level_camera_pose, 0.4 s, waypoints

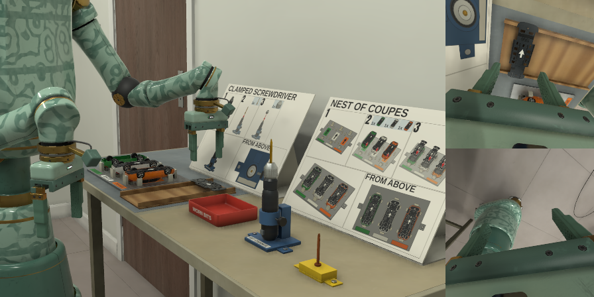R -308 340 1019, -1 100 0, -26 0 -96, 110. L -44 309 1489, 0 100 0, -85 0 -53, 68. Base. Camera 406, 0 19 98, 100 0 0
R423585505499600500474500404110 L489577622500600500415500447068 B500500500

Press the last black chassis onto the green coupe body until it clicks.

L490595620501600500415501448068
